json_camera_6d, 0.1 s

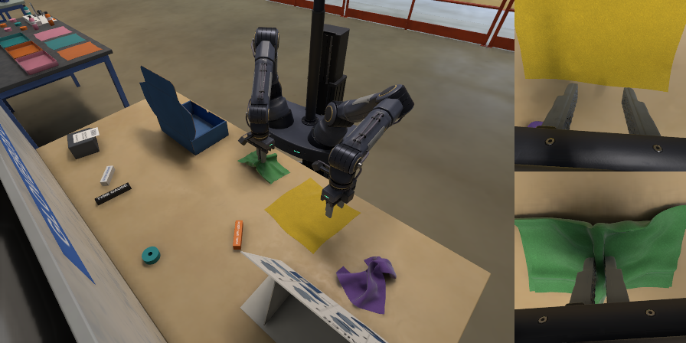R 20 -54 1232, 6 71 70, -70 -47 54, 10. L 256 123 955, 6 71 70, 77 -48 42, 49. Base. Camera 1675, -6 -71 -70
{"right": {"position": [0.020, -0.054, 1.232], "rotation": [-0.713, 0.522, -0.469, -0.699, -0.469, 0.540], "gripper": 0.010}, "left": {"position": [0.256, 0.123, 0.955], "rotation": [-0.640, -0.510, 0.574, 0.766, -0.484, 0.423], "gripper": 0.049}, "base": [0.000, 0.000, 0.000]}

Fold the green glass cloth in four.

{"right": {"position": [0.020, -0.055, 1.230], "rotation": [-0.713, 0.523, -0.468, -0.699, -0.470, 0.539], "gripper": 0.007}, "left": {"position": [0.256, 0.124, 0.955], "rotation": [-0.640, -0.510, 0.574, 0.766, -0.484, 0.423], "gripper": 0.049}, "base": [0.000, 0.000, 0.000]}
